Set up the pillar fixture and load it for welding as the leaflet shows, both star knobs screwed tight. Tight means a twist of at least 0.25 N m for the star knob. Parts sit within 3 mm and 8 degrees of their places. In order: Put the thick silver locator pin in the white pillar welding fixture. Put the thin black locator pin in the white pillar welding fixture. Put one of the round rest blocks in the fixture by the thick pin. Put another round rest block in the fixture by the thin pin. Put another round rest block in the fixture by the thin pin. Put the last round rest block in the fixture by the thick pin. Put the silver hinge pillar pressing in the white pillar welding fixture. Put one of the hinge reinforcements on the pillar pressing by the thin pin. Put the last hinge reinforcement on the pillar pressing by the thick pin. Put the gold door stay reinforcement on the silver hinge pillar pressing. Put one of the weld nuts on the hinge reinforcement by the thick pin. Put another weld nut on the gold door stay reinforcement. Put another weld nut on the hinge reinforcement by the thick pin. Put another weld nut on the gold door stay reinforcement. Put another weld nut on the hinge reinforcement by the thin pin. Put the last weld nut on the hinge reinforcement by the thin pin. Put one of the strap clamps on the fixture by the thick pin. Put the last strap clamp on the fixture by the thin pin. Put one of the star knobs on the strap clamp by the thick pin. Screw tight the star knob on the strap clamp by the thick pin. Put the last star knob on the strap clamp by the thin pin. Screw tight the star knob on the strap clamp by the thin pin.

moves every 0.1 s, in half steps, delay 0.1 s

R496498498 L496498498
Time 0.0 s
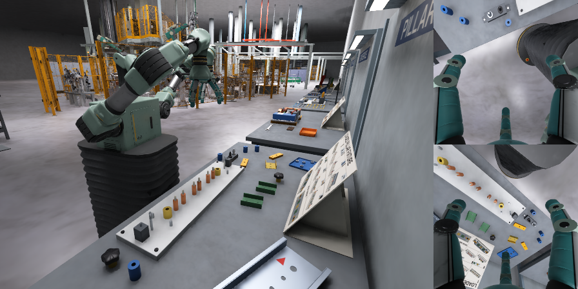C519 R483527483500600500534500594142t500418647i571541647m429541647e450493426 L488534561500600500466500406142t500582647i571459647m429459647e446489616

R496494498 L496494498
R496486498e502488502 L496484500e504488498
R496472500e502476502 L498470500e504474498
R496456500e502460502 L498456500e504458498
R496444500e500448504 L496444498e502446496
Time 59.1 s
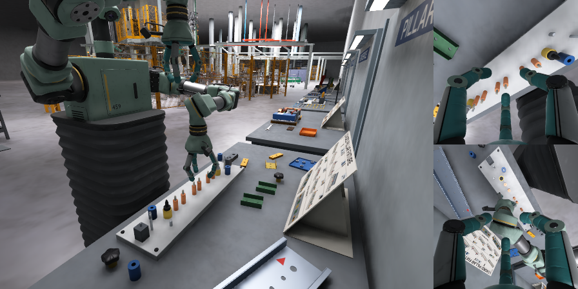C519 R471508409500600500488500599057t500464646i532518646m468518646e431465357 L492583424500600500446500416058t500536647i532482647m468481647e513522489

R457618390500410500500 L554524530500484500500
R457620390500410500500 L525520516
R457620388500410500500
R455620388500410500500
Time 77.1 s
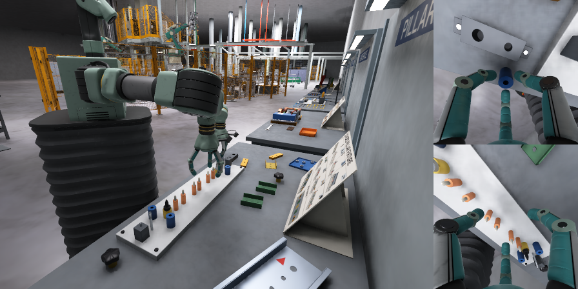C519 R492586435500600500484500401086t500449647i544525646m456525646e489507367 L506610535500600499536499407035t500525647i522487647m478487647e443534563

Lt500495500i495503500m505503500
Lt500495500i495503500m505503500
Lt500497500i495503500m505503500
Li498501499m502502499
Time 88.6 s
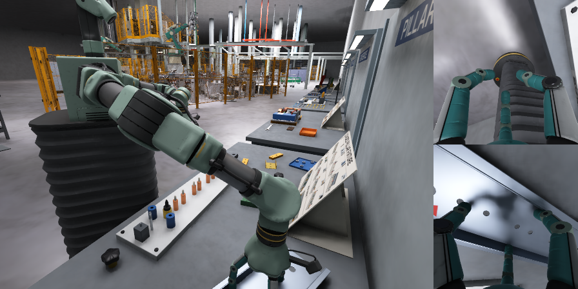C519 R525613335492600494421490439114t500427647i548536649m451537650e469517345 L455586533500600501587500451045t500530647i526485647m474485647e416527591

Ri541511484m455511481
Ri543512482m453511479
Ri546512481m451511478
Ri548512479m449512476
Ri551513478m448512476
R492494497500500502500i553513476m447511475
R494486500498500504500
R494480500498500506500i554513475m446511474
R496474500496502506500i555512474m445510474
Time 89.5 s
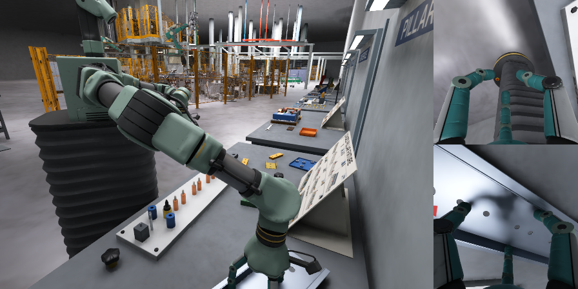C519 R525613335491599493421489439114t500427647i548537649m450536649e469517345 L455586533500600501587500451045t500530647i526485647m474485647e416527591

R498470502496502506500i555511475m446512475
R500464504496500506500i556511474m446511474
R500462506496500506500i556510474m446511474
R498460506495500508500i556510474
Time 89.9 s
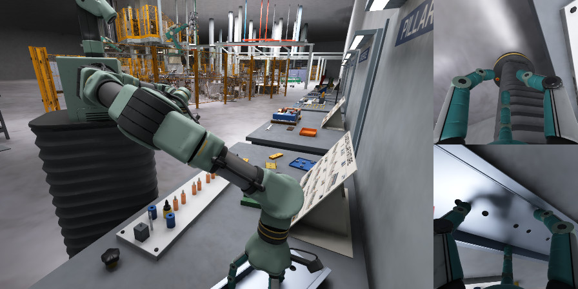C519 R525610334489599492421487440114t500426647i548536649m450535649e469515345 L455586533500600501587501451045t500530647i526485647m474485647e416527592

R498452504i557510474m445510474
R496434506496500506500i557509474
R496410506m444510473
R493386511i557509473m444510473
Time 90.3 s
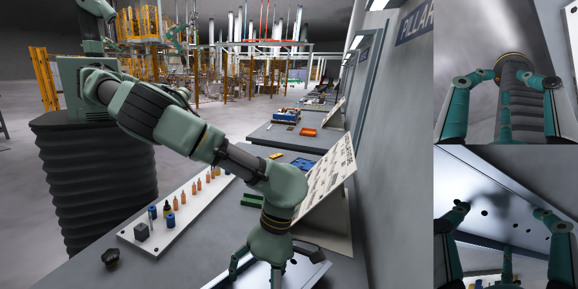C519 R525604335488599491422485440113t500426646i549534649m451534649e468512343 L455586533500600501587500451045t500530647i526485647m474485647e416527592

R490370519496498504500i558509473m443509473
R487364531t500501500i558509473
R482368549498496504500m442510473
R477380566498494504500i558510472m442510473
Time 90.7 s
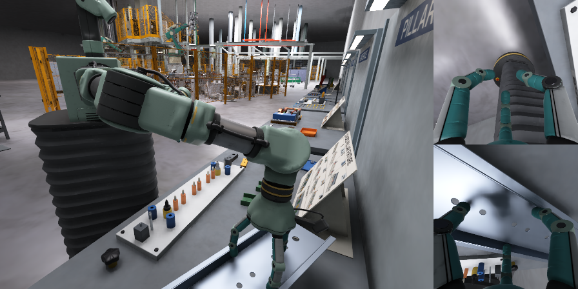C519 R524585338488599490422484439111t500426646i549530649m451531649e462505338 L455586533500600501587500451045t500530647i526485647m474485647e415527592

R469400588498490504500t500499500
R461430607498488504500
R456456623498488504500t500499500m442512472
R453476631498488504500t500499500
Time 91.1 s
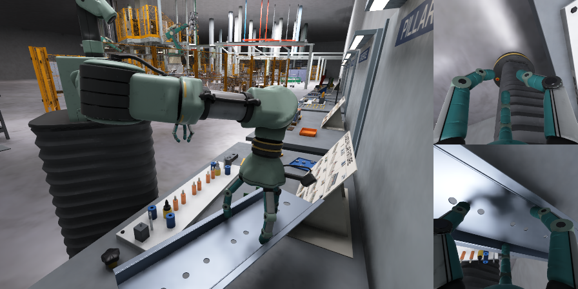C519 R518570354489599490426484435110t500425646i549527649m451528649e459503336 L455586533500600501587500451045t500530647i526485647m474485647e416527592

R453484633498488504500t500498500e528486520
R453488633498486504500t500499501e542482529
R453488633500486504500e549480536
R451488631500486504500m442514473e553482540
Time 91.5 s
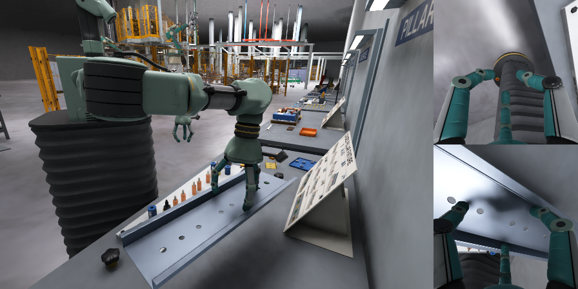C519 R512570373489599488430484430110t500423647i549526649m451527649e463502339 L455586533500600501587500451045t500530647i526485647m474485647e416527592

R451490633500488504500i558515473e558482547
R451490631498488502500m442515473
R451490633498488502500
R451488631498486502500t500500499
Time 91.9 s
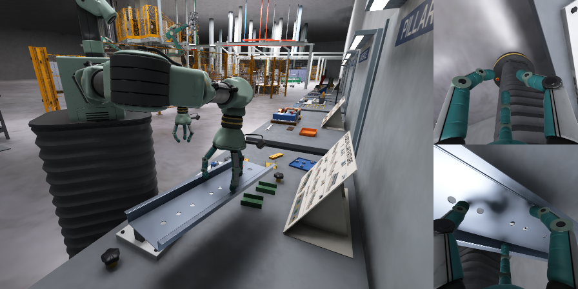C519 R505570394490599488436484425110t500423647i549526649m451527649e471500346 L455586533500600501587501451045t500530647i526485647m474485647e416527592

R451488633498486504500i558516473
R453488631498486504500t500499499m443515473
R451488631498488504500
R451490631498488502500i557516473
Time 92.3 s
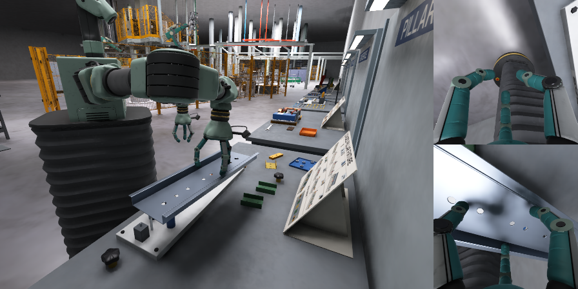C519 R497570418491599487443484420110t500423646i549527649m451527649e483499360 L455586533500600501587500451045t500530647i526485647m474485647e416527591

R451492631498488502500m443516473
R452500629498486502500
R454514621498488502500i557517473
R460534605498490502500t500500501
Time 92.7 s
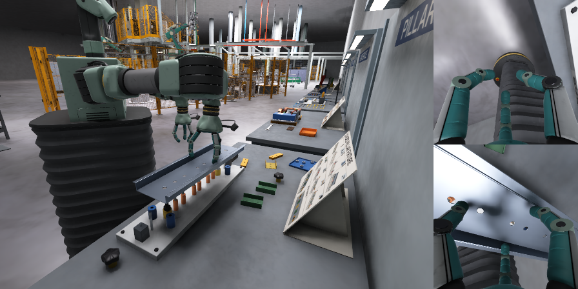C519 R490571437492599486448484416110t500423646i549527649m451527649e494500379 L455586533500600501587500451045t500530647i526485647m474485647e416527591

R470548580498492502500t500501501
R480550549i557517474
R488540523
R493524507m444517473
